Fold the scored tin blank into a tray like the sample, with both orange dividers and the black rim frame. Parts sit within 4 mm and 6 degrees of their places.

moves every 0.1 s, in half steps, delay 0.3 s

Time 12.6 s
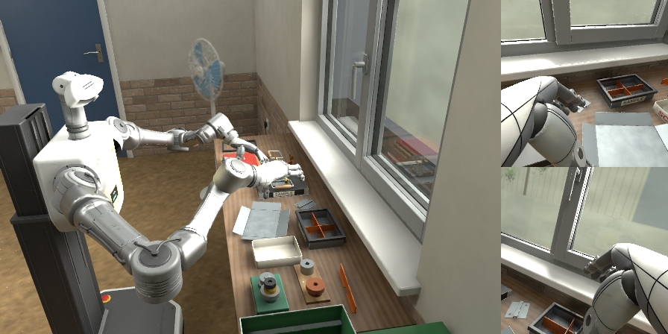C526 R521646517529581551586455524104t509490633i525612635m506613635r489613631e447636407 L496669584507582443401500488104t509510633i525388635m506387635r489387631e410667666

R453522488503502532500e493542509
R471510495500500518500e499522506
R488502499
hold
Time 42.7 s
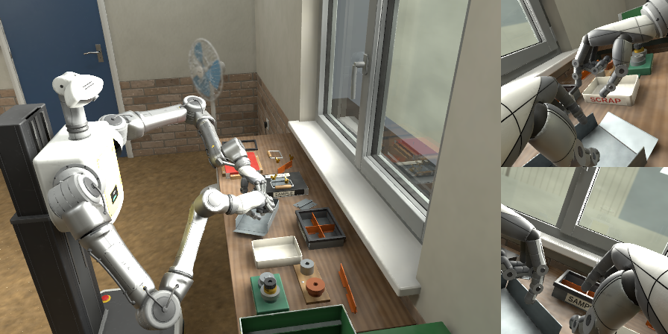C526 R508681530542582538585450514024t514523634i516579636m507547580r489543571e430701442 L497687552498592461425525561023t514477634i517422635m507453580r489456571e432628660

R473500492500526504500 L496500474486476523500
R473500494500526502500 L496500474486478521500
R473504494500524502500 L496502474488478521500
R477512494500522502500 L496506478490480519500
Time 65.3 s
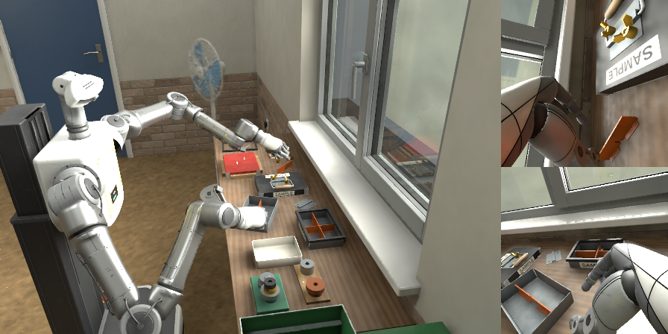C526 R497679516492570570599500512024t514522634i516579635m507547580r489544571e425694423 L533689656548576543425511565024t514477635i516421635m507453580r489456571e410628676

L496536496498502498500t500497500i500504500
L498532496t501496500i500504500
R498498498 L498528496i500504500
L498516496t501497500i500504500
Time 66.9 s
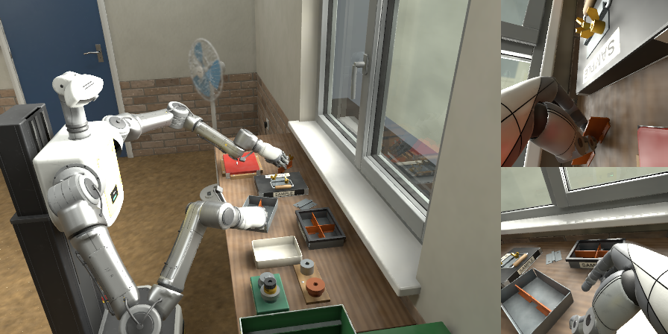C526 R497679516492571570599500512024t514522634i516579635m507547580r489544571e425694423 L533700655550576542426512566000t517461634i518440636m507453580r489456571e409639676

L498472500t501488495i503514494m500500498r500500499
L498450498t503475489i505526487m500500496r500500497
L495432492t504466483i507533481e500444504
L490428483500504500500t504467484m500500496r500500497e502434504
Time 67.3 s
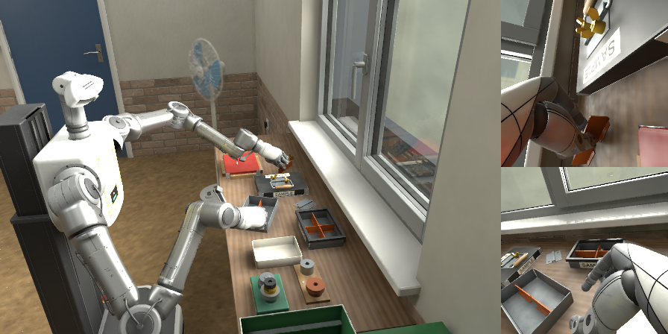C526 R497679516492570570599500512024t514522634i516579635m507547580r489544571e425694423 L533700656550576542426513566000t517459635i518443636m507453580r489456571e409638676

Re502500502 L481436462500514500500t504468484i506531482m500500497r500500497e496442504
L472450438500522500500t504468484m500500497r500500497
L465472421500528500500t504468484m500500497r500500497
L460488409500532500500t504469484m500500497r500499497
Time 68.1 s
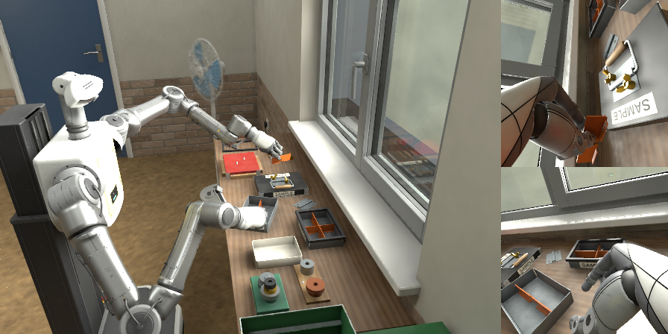C526 R497679516492570570599500512024t514522634i516579635m507547580r489544571e425694423 L526681640557575533439513578000t517457633i518445635m507453573r489456565e406621678

L459500403498534500500t504469484m500499498r500499499
L459498403498534500500t504469484m500499499
L459500403500534500500t504469484
L459498405500534500500t504469484
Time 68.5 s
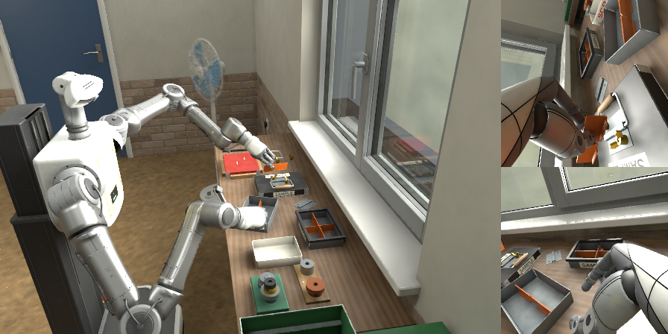C526 R497679516492570570599500512024t514522634i516579635m507547580r489544571e425694423 L517680617564575517462512592000t517456633i518445635m507452569r489455561e407618678

L459498405500534502500t504469484
L459498405500534502500t504469484
L461500405500534500500t504469484
L462500407498534500500t504469484
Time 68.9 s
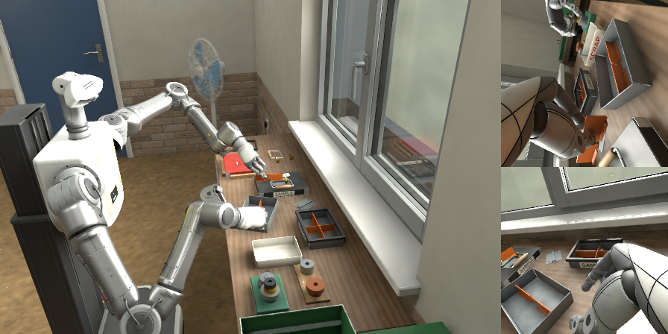C526 R497679516492571570599500512024t514522634i516579635m507547580r489544571e425694423 L509681595566575500486512598000t517456633i518445635m507451568r489454561e412616675

L464502413498532500500t504469484
L467508421500528500500t504469484
L477522444500520502500t504469484
L485534469500510502500t504469484
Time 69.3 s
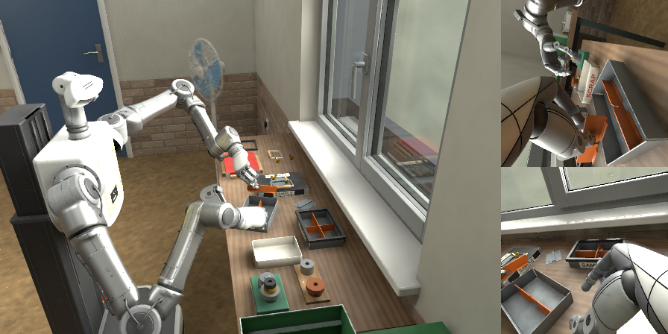C526 R497679516492571570599500512024t514522634i516579635m507547580r489544571e425694423 L500681574564575484511512599000t517456633i518445635m507451568r489454561e421611669

L493524489500504500500t504469484
Lt504469484
Lt504469484
Lt504469484
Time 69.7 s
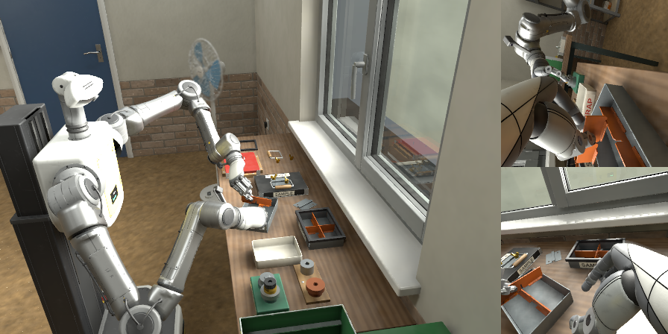C526 R497679515492570570599500512024t514522634i516579635m507547580r489544571e425694423 L495685561560576475526512596000t517456633i518445635m507451568r489454561e428613663

L500496502t504469484
L505482516500494500500t504469484
L511468533500488498500t504469484
L519472559500480496500t504469484
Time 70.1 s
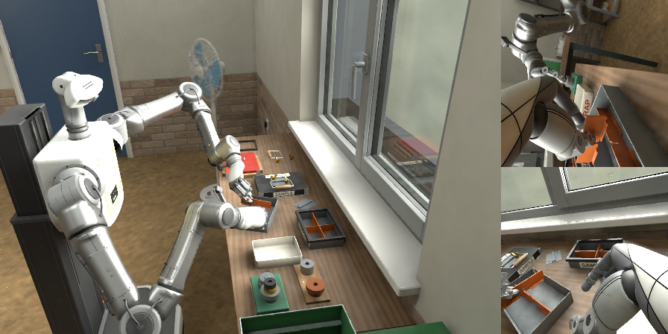C526 R497679516492570570599500512024t514522634i516579635m507547580r489544571e425694423 L495686561560576474526512596000t517456633i518445635m507451568r489454561e428614663

L529486580500472496500t504469484
L534494593500468496500t504469484
L537498597500466496500t504469484
L537498595500466496500t504469484
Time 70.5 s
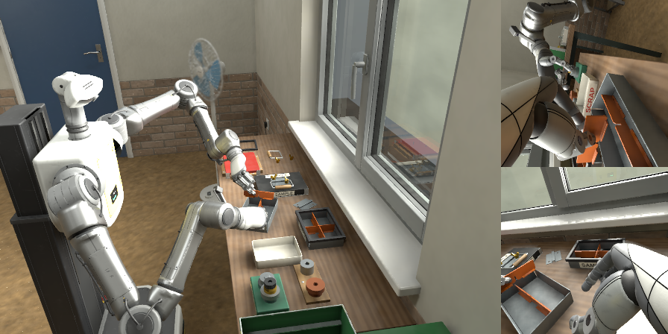C526 R497679515492570571599500512024t514522634i516579635m507547580r489544571e425694423 L499682571564575481515512598000t517456633i518445635m507451568r489454561e424612667

L537498595502466496500t504469484
L537500595501466494500t504469484
L539500595501466494500t504469484
L539498595500466496500t504469484
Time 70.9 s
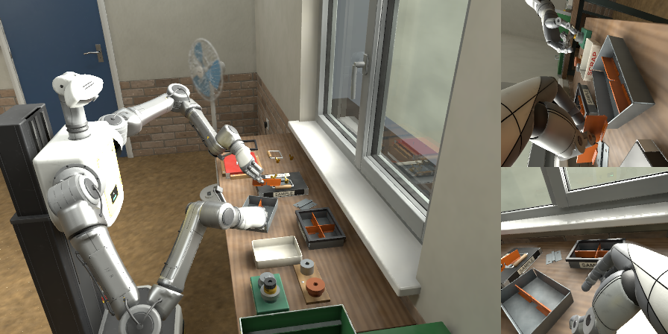C526 R497679516492570570599500512024t514522634i516579635m507547580r489544571e425694423 L507681592568573497491512599000t517456633i518445635m507451568r489454561e413618674

L538498593500466496500t504469484
L538498593501466494500t504469484
L539498595501466494500t504469484
L539498595502466496500t504469484
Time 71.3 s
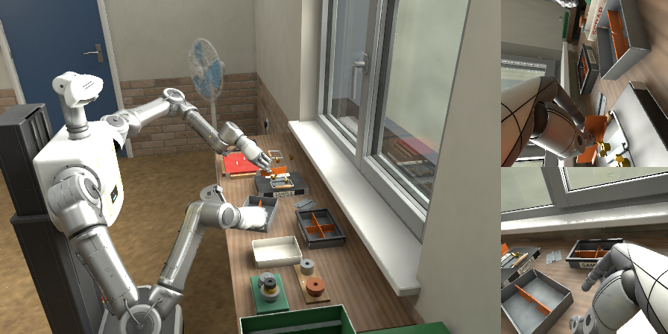C526 R497679516492570570599500512024t514522634i516579635m507547580r489544571e425694423 L515681611569572513470512594000t517456633i518445635m507451568r489454561e406623678

L538500593502466496500t504469484e502520498
L538502589501468494500t504469484e508524495
L538506585501470494500t504469484
L530524570502474496500t504469484
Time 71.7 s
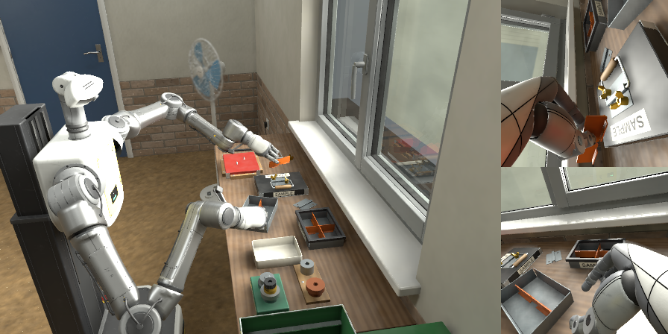C526 R497679516492570570599500512024t514522634i516579635m507547580r489544571e425694423 L523682633565570530447513584000t517456633i518445635m507451568r489454561e403629680

L523538550502480498500t504469484
L510550525502490498500t504469484
L503546506t504469484
L498528498t504469484
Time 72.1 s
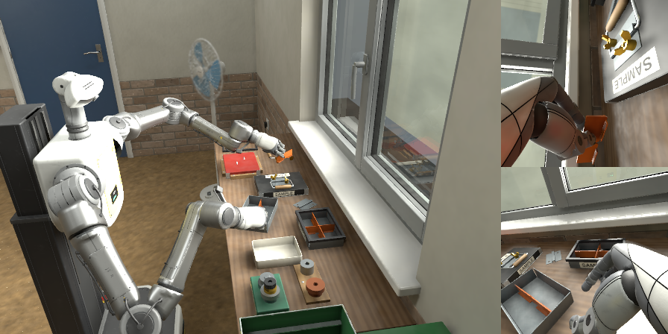C526 R497679516492571570599500512024t514522634i516579635m507547580r489544571e425694423 L531686654558568545429515569000t517456633i518445635m507451568r489454561e404634679

Lt504469484
Lt504469484
L498496498500498500500t504469484
Lt504469484
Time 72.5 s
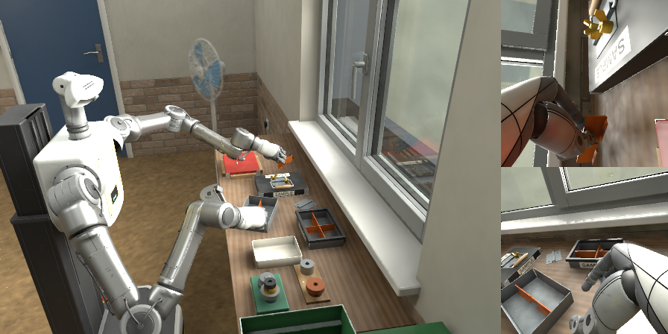C526 R497679516492571570599500512024t514522634i516579635m507547580r489544571e425694423 L532694656557567547427515567000t517456633i518445635m507451568r489454561e405643677

Lt504469484
L500498496t504469484
L500506496t504469484
L500516498t504469484
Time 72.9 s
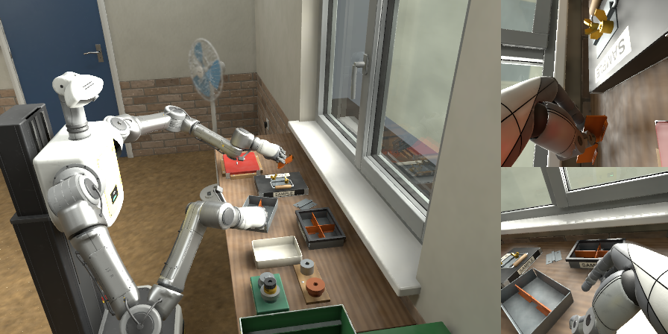C526 R497679516492571570599500512024t514522634i516579635m507547580r489544571e425694423 L532694656557567547427515567000t517456633i518445635m507451568r489454561e405643677

L498520498t504469484
L498522498t504469484
L498520498t504469484
L498518498t504469484
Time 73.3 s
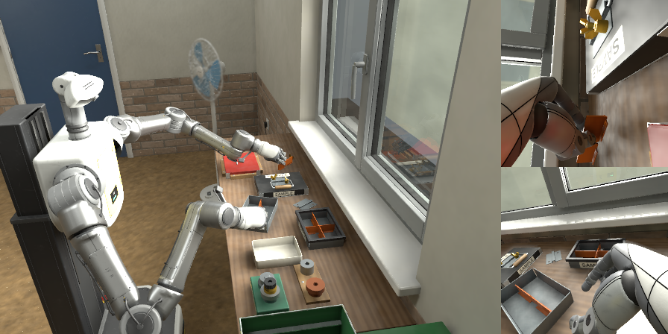C526 R497679516492570570599500512024t514522634i516579635m507547580r489544571e425694423 L533695656557567547427515567000t517456633i518445635m507451568r489454561e405645676

L498510498t504469484
Lt504469484
L500500498500502500500t504469484
Lt504469484
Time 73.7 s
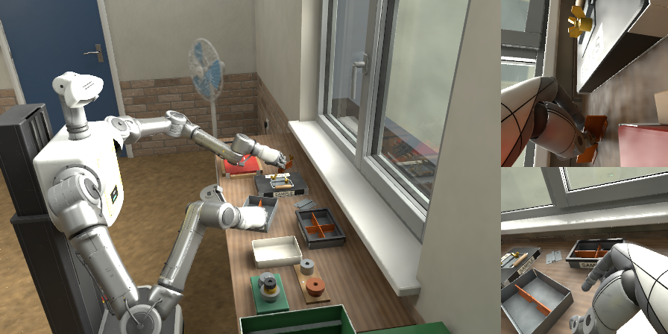C526 R497679516492571570599500512024t514522634i516579635m507547580r489544571e425694423 L533701656557567547427515567000t517456633i518445635m507451568r489454561e405649676

Lt504469484
Lt504469484
L500498500494500505500t504469484
L500498500487500511500t504469484
L502498500481500516500t504469484
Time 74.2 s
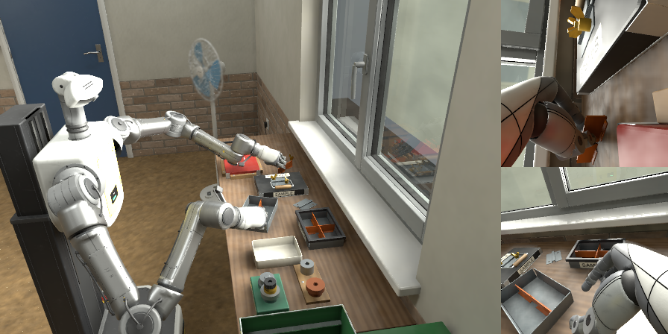C526 R497679516492570570599500512024t514522634i516579635m507547580r489544571e425694423 L533701656557567547427515567000t517456633i518445635m507451568r489454561e405649675

L502496502478500520500t504469484
L502496502476500520500t504469484
L502492504479500518500t504469484
L498472504489500511500t504469484
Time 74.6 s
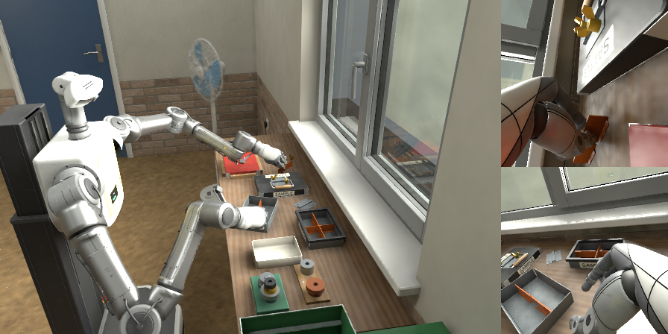C526 R497679516492570570599500512024t514522634i516579635m507547580r489544571e425694423 L533701656552575541426516566000t517456633i518445635m507451568r489454561e408643676

L498448500t504469484
L495430492t504469484
L493424485500504500500t504469484
L483434461500514500500t504469484
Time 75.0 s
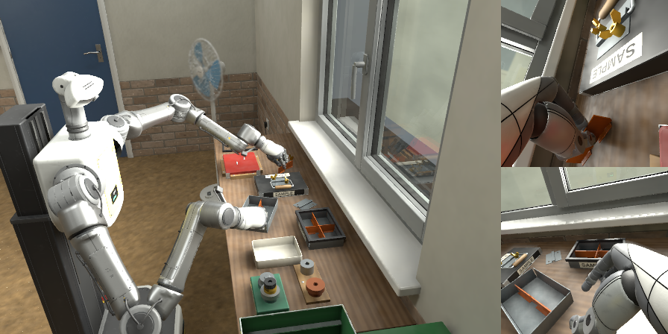C526 R497679516492571570599500512024t514522634i516579635m507547580r489544571e425694423 L533699656543585530425516564000t517456633i518445635m507451568r489454561e413628675

L472448436500522500500t504469484
L465468419500526502500t504469484
L460488407502530502500t504469484
L459498403502534500500t505469484
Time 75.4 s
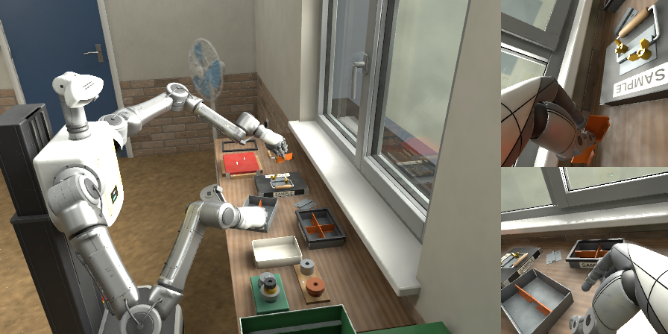C526 R497679516492570570599500512024t514522634i516579635m507547580r489544571e425694423 L532686654544585529426516566000t517456633i518445635m507451568r489454561e411615675

L459500401500534500500t505469484
L457498401500534502500t505469484
L457498401500534502500t505469484
L459500399500534502500t505469484
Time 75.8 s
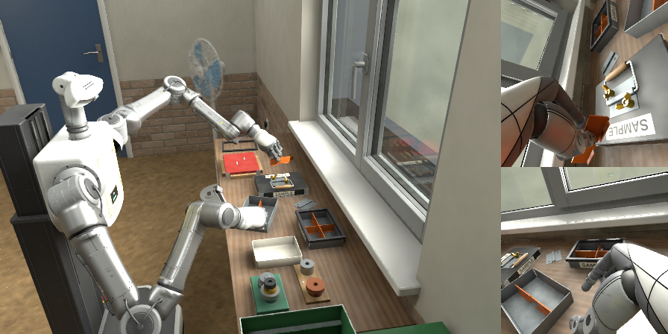C526 R497679516492570570599500512024t514522634i516579635m507547580r489544571e425694423 L524680633549585519444515581000t517456633i518445635m507451568r489454561e410609675

L459500399500534502500t505469484
L459500401500534500500t505469484
L459500401502534500500t505469484
L459500401502534502500t505469484
